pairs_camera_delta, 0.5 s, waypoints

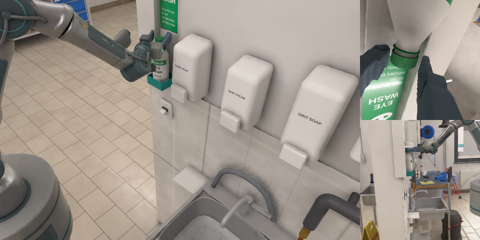R -100 -325 1049, 16 -64 75, -99 -12 11, 49. Camera 1950, 2 -77 -64

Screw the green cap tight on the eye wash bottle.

position x=+7 y=+1 z=-1 grip=-49
